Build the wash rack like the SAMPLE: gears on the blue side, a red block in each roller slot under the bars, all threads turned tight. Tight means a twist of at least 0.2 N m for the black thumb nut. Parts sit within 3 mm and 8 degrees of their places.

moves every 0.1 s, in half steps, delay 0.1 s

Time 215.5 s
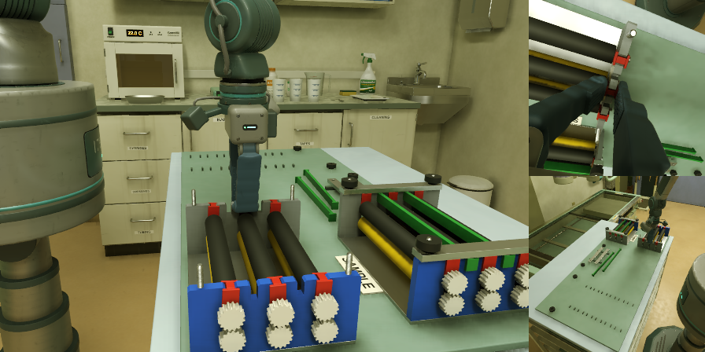C516 R491555394499600504482496598016e450407415

R497500504500500500507
hold
R498498502
hold
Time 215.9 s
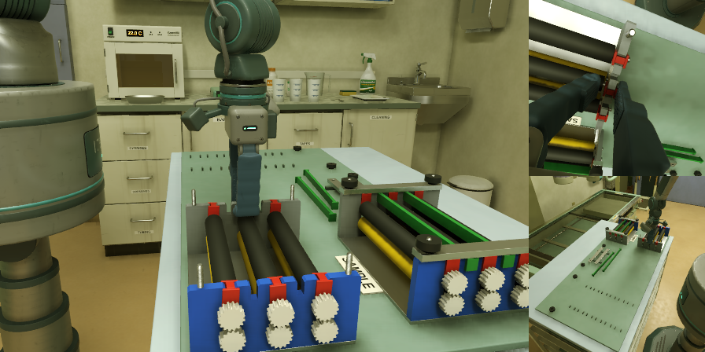C516 R491555394499600504482496598023e450408415

hold
hold
hold
hold
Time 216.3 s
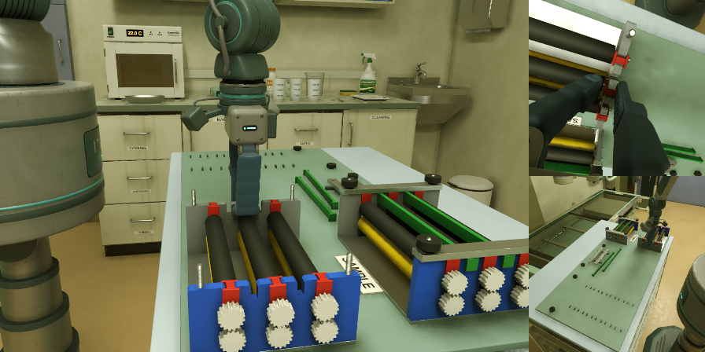C516 R491555394499600504482496598023e450407415

hold
hold
hold
hold
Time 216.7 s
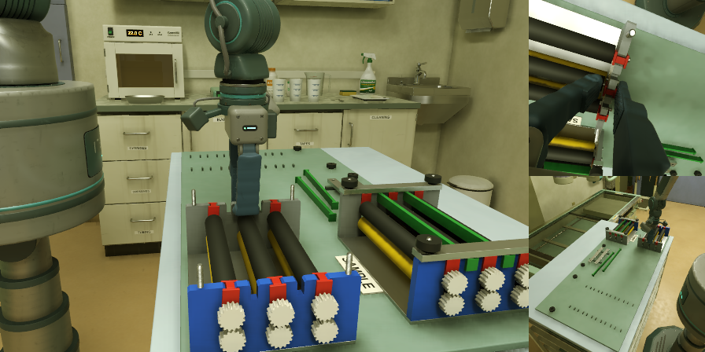C516 R491555394499600504482496598023e450407415

hold
R497494504
R497490506
R497480504
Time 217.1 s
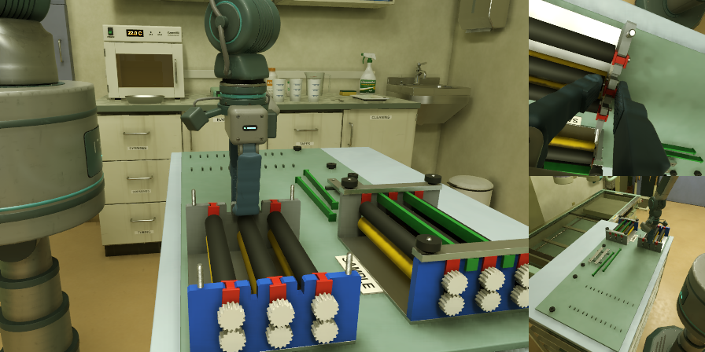C516 R491555394499600504482496598023e450407415

R499468506500498500500
R511454522502490500500
R527448547504478501490
R547468576507454503500
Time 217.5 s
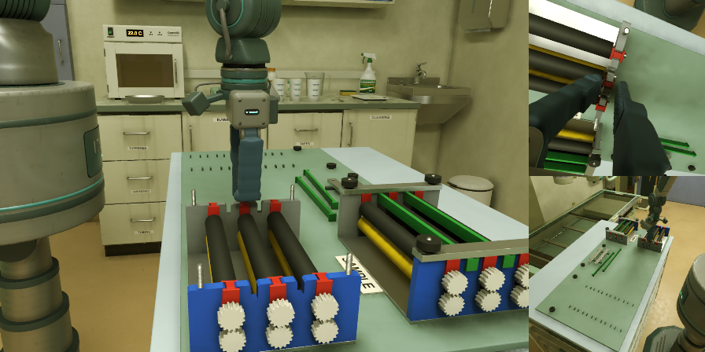C516 R492549396499600505479495598023e448403418

R563496599513430507500
R568516610514420509500
R569520609513420509500
R565520608512420511500
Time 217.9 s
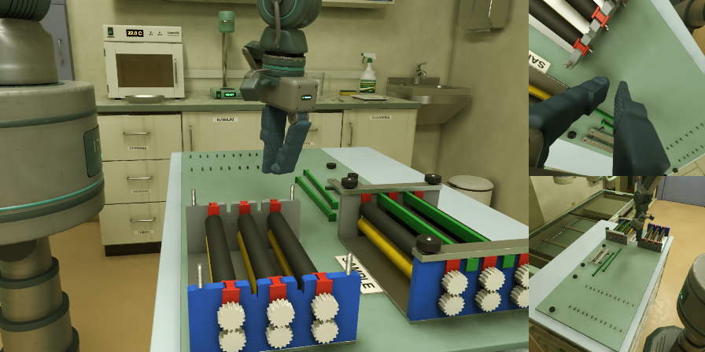C516 R505546415491599510439487578013e455407428

R565520608509418514500
R566524607507418515500
R564526602505422516500
R554534587504430514500
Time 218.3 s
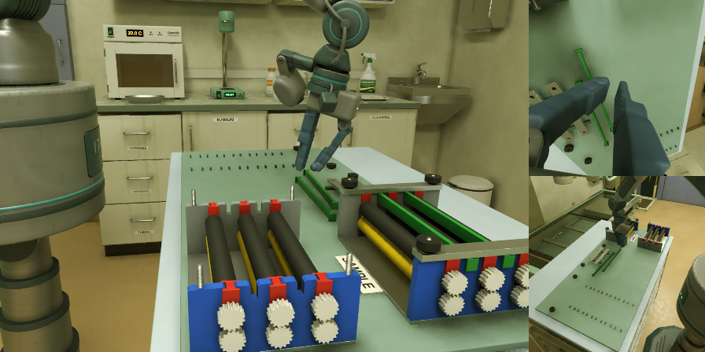C516 R522552440473596505406472522013e472426447

R543542568501442510500
R525540540501466504500
R510532517500488500500
R500516502
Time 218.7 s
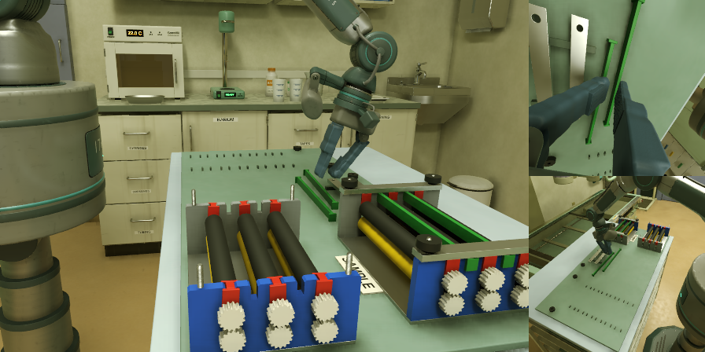C516 R530560452466594496407465488013e477439455

hold
hold
R498496502
R498496502500500500500
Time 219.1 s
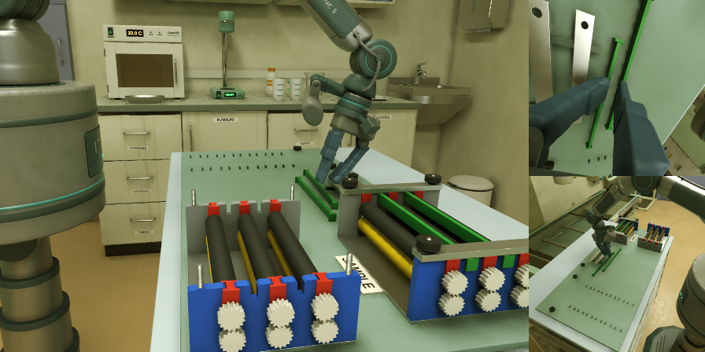C516 R530562452466594495407466488013e478441455

hold
R496502500
R496508502
R494520502
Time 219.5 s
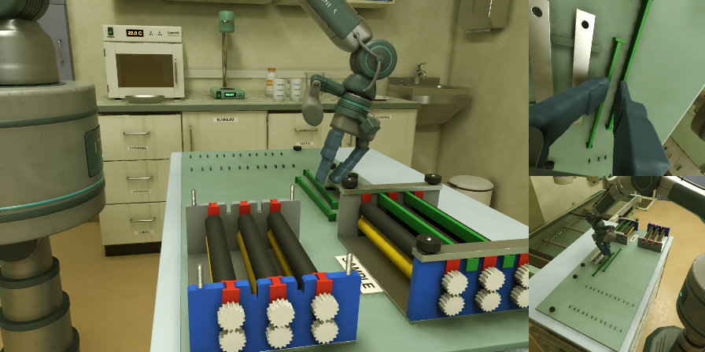C516 R530563453466594495407466488013e478441455

R496532502
R496534502
R498524502
R500512502
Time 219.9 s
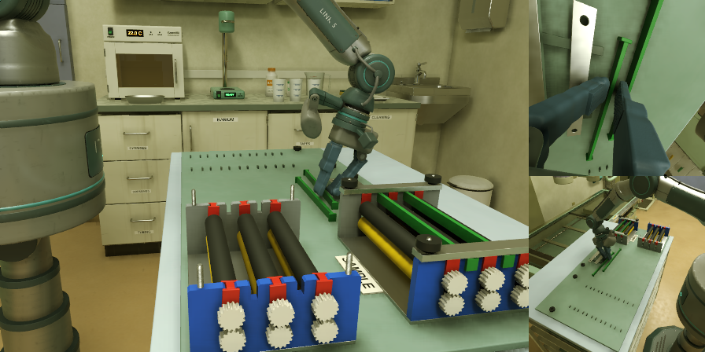C516 R530570453466594495407466488013e479446456

R500504500
R500502500
hold
hold
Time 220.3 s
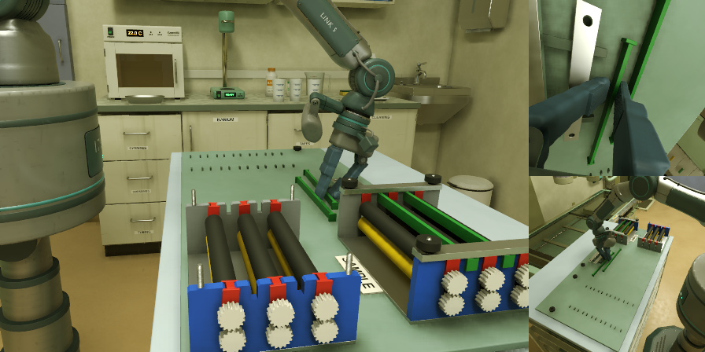C516 R530571453466594496407466488013e479447455

R498498502500500500487
hold
hold
hold
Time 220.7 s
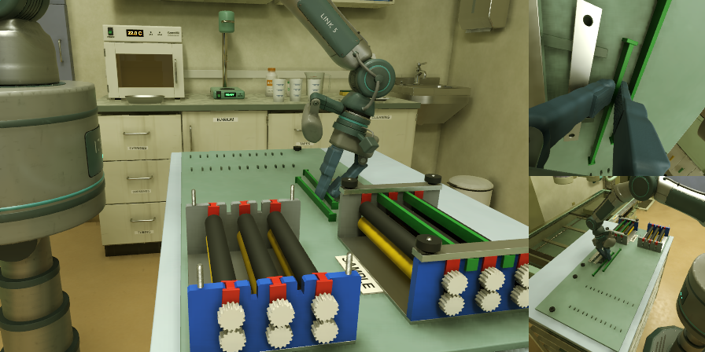C516 R530571453466594496407466488005e480448455

hold
hold
hold
hold
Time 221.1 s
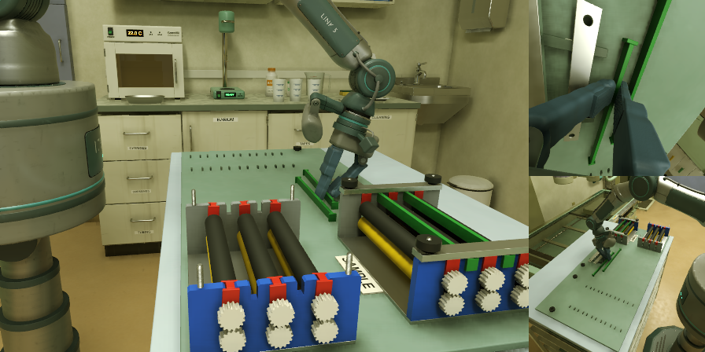C516 R530571453466594496407466488005e480448456

hold
R496484500
R496466500
R496436500
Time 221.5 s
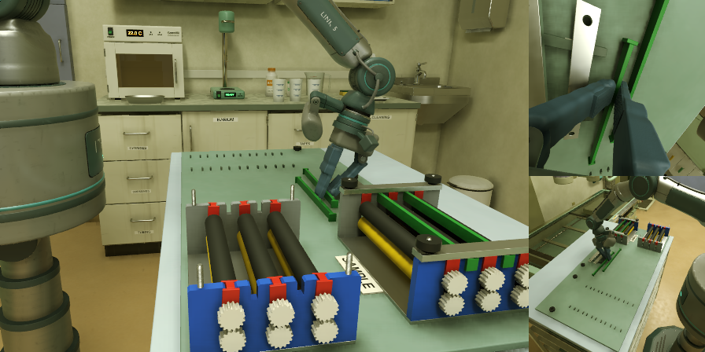C516 R530568453466594496407466488005e479445455

R496412496
R489396477
R477396451500498502500
R468420420
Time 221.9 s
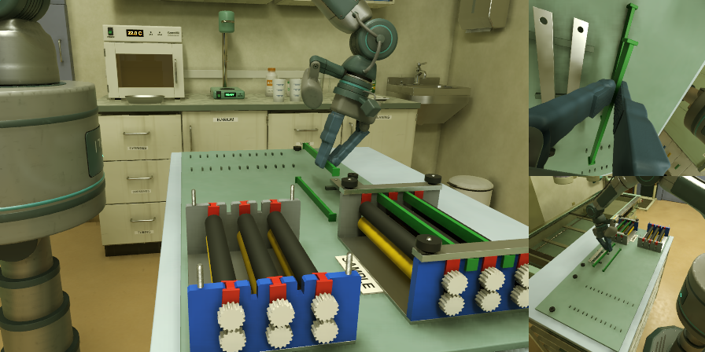C516 R529551450467594495407466487005e475434454

R459450396
R455474384
R454484380498498502500
R452490380
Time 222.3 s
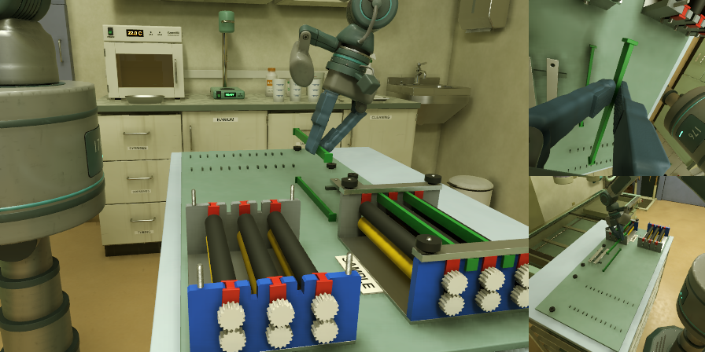C516 R519541424466594496407466486005e468420440

R452490380
R452488382498498500500
R452486382
R453488382498498502500
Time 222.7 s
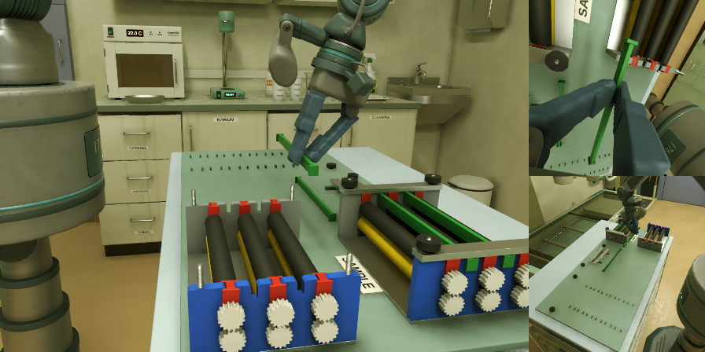C516 R511540401466594495407465485005e464418429

R453488380498498502500
R454490382
R452490382498498500500
R452494382
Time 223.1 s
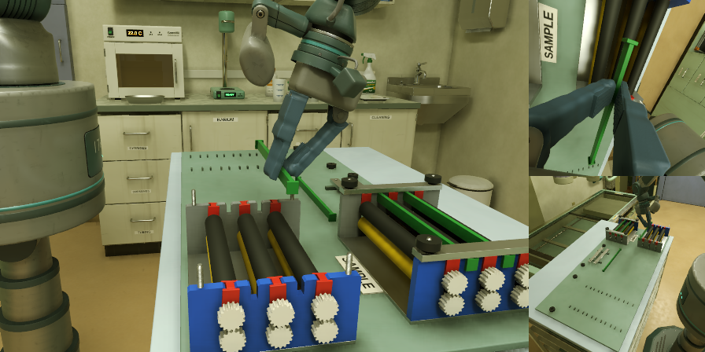C516 R501538376465594495408465485005e458417416

R454504385498498500500
R463528407
R474548433498498500500
R485548466
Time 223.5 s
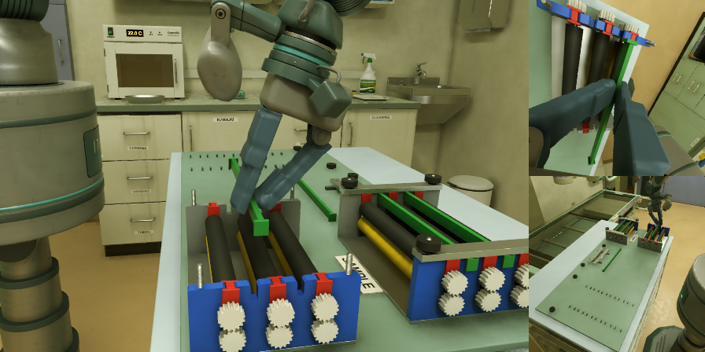C516 R492543352465593495408465483005e454424401

R494534490
R498514500
R498502502
hold
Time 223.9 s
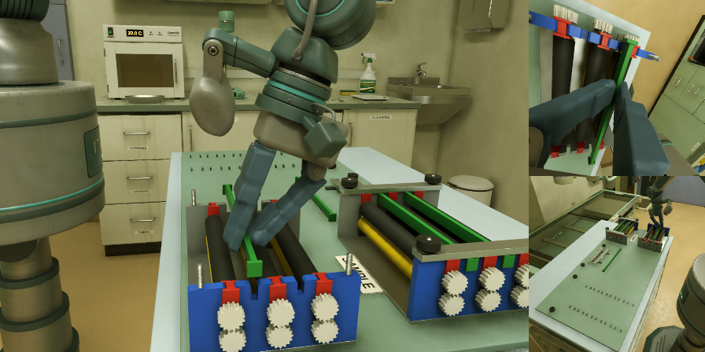C516 R491548350465593494408464483005e454428399

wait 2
R498500502500500498500
R500502502500500496500
R500504502500500496500
R500504502500500496500
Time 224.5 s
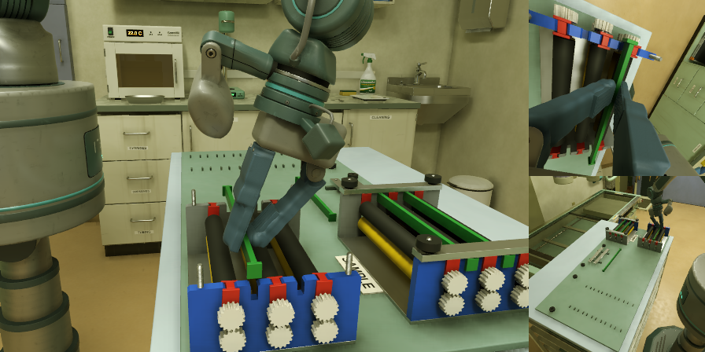C516 R491549350466594494408466483005e454427399

R498504502
R498502502500500498500
R498504502
R498506502
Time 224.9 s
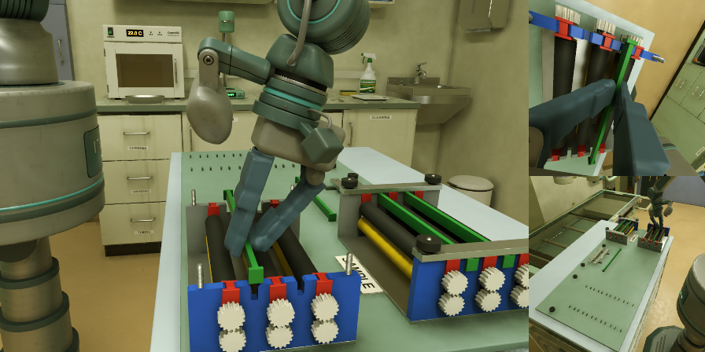C516 R492550350468594494407467483005e454427399

R498508502
R496508502
R496506502
R498506502
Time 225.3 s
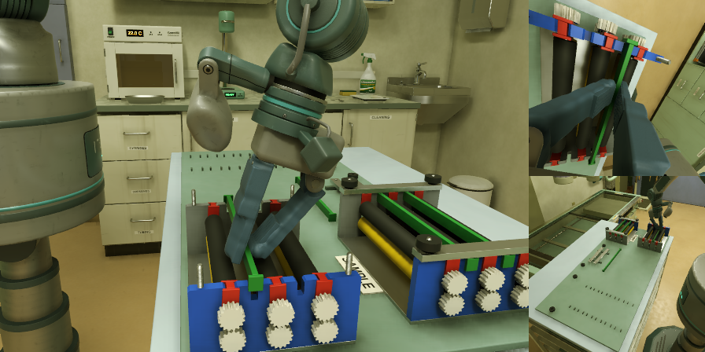C516 R492553350468595494407467483005e455429398

R498506502
R498506502
hold
R498498500
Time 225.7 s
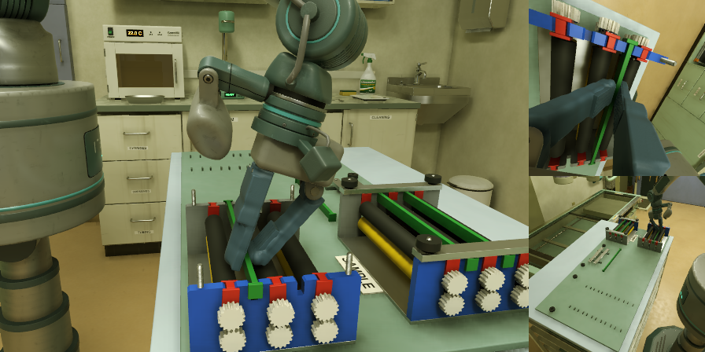C516 R492555351468595494407467483005e455430398

hold
hold
hold
R496494502500500500510
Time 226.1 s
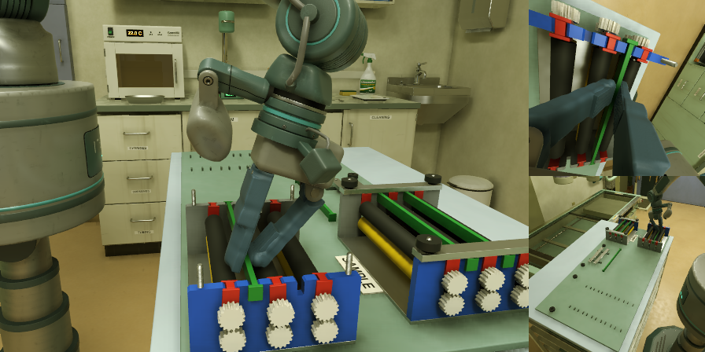C516 R492555350468595494407467483005e455430398

R496492502500500500505
hold
hold
hold
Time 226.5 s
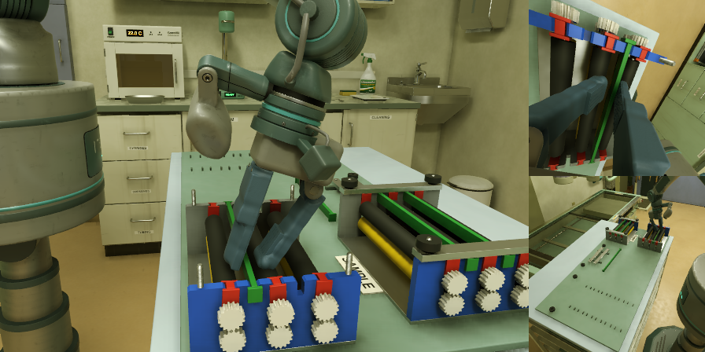C516 R491554350468595494407467483012e455430398

hold
hold
hold
hold
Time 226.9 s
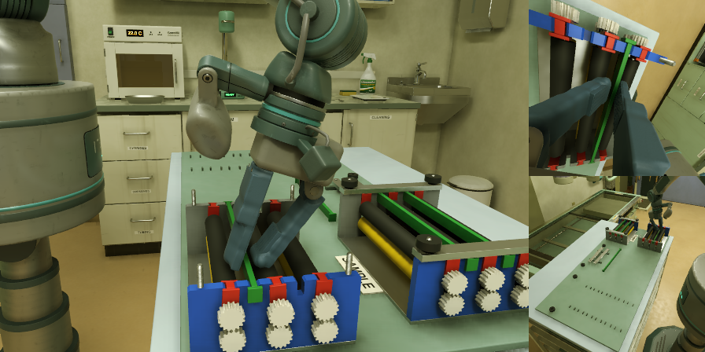C516 R491554350468595494407467483011e455430398

hold
R496494500
R494490500
R494480502
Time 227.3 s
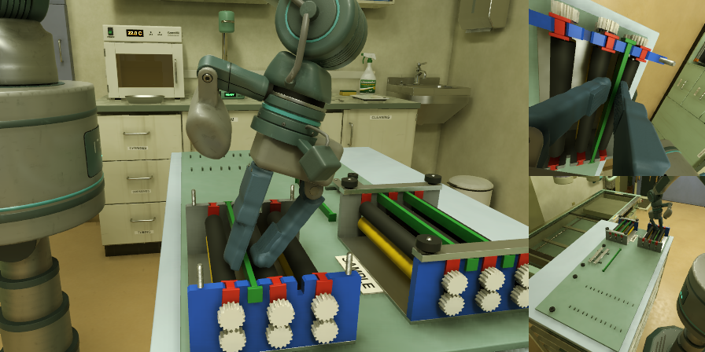C516 R491554350468595494407467483011e455430398

R496468504
R500446510
R508428524
R520434558
